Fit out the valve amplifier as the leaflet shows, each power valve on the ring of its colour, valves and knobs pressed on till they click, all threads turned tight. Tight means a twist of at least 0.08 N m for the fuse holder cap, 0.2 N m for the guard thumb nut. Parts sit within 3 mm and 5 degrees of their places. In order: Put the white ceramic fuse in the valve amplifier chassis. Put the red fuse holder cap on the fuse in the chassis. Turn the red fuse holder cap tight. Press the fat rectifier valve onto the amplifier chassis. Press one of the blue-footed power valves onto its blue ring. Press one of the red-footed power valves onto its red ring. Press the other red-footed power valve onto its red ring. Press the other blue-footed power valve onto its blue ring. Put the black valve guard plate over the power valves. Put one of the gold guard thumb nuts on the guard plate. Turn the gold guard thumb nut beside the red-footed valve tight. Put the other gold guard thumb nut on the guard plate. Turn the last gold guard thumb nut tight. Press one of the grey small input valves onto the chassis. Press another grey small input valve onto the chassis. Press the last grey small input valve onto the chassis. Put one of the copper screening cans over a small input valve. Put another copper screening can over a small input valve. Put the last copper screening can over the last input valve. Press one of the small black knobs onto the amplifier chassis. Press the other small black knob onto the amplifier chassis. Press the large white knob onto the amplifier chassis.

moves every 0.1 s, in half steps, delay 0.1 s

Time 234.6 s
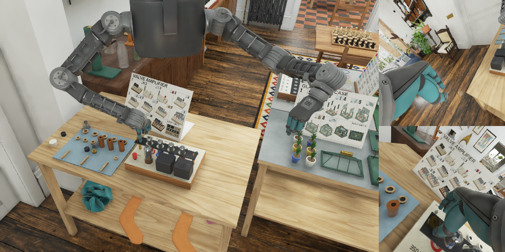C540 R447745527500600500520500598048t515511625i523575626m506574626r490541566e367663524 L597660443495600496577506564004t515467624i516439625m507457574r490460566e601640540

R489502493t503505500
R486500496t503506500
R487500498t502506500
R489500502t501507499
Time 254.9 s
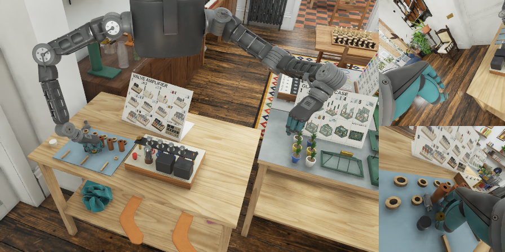C540 R380773525500600500591500542023t515527624i524565625m507565625r490540566e344645547 L597660443495600496577506564004t515467624i516439625m507457574r490460566e601641540

Rt500503499i500498499m500498499
Rt501511497i499497498m499496498r500500498
Rt502517495i499495498m499493497r500500497
Rt501513497i499495499m500495498r500500497
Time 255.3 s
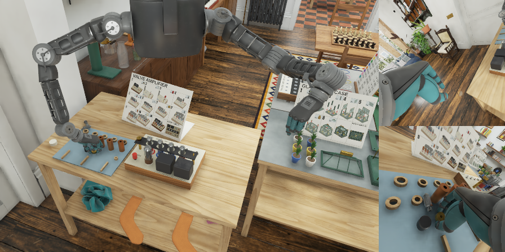C540 R380773525500600500591500542021t515527624i524563625m506563625r490540566e344645547 L597660443495600496577506564004t515467624i516439625m507457574r490460566e601641540

Rm500494498r500500497
Rt501511498r500500497
Rr500500497
hold
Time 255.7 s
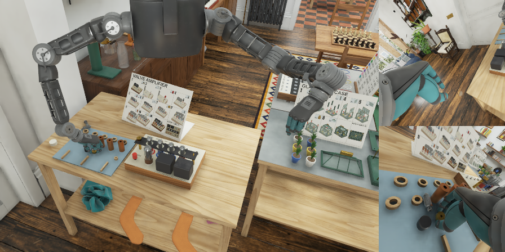C540 R380773525500600500591500542019t515529624i524563625m506563625r490540561e344645547 L597660443495600496577506564004t515467624i516439625m507457574r490460566e601640540

Rr500501497
R500496500
R500488500
R500474500t500511497r500501498
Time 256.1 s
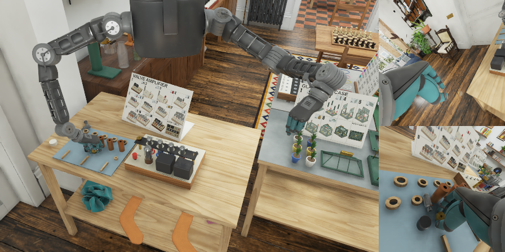C540 R380772525500600500591500542019t515529624i524563625m506563625r490541558e344644547 L597660443495600496577506564004t515467624i516439625m507457574r490460566e601641540

R500454500
R503434498
R510416497500498500500
R526412494500496500500
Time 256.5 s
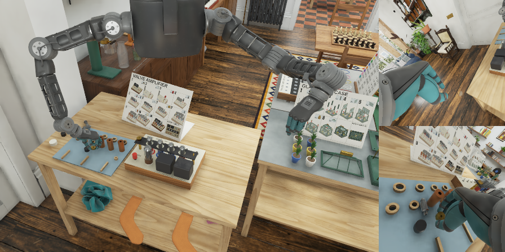C540 R380764525500600500591500542019t515529624i524563625m506563625r490542556e341636548 L597660443495600496577506564004t515467624i516439625m507457574r490460566e601640540

R550418491500494500500t501512496i499494498r500501500
R578432486500492500500t501513496m500493497
R601448482502488499500
R618462476502486499500t501511497m500494497
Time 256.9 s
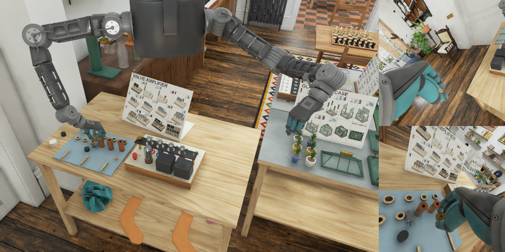C540 R390747523500600499589501546019t515529624i524563625m506563625r490543556e339625548 L597660443495600496577506564004t515467624i516439625m507457574r490460566e601641540

R625468475502486499500
R626468474500486500500e522560466
R626468474499486498500e530564457
R627468476499486498500
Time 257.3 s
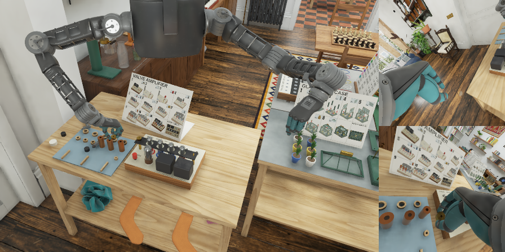C540 R415739519500600500584500555019t515529624i523562625m506563625r490543556e342634544 L597660443495600497577506564004t515467624i516439625m507457574r490460566e601640540

R627470479502486499500
R626470477502486499500
R626468474500486500500
R626468474500486500500
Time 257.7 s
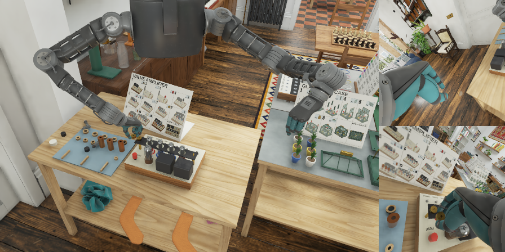C540 R441732513500600500578500563019t515529624i523562625m506563625r490543556e352650533 L597660443495600496577506564004t515467624i516439625m507457574r490460566e601640540

R627468476500486500500
R627468476500486500500e600546429
R626468477499486498500
R625468475499486498500t501512497m500494498
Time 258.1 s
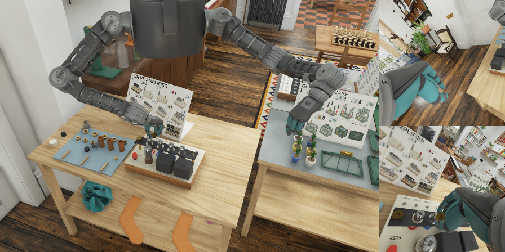C540 R468726508500600500571500571019t515529624i523562625m506563625r490543556e371663519 L597660443495600497577506564004t515467624i516439625m507457574r490460566e601640540

R625468475500486500500t502514496i499494498m500493498
R625470475500486500500t502516496i499493498
R621474477499486498500t502516495m499492497
R607488481499488498500
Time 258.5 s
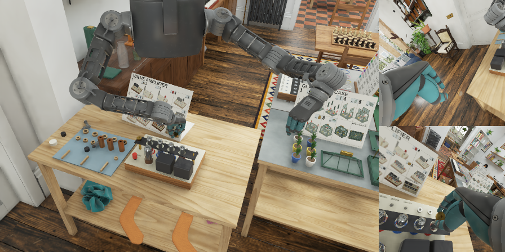C540 R494719503500600500563500578019t515529624i524562625m507563625r490543556e396667507 L597660443495600496577506564004t515467624i516439625m507457574r490460566e601640540

R586508484498490501500
R558536489498494501500
R533564492
R512578497499498498500
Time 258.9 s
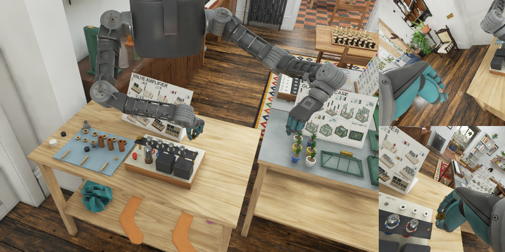C540 R513721500499600500557501582018t515530624i524563625m506564625r490543556e417667504 L597660443495600496577506564004t515467624i516439625m507457574r490460566e601640540

R504576500e517516513
R500562500
R499544498
R500524500
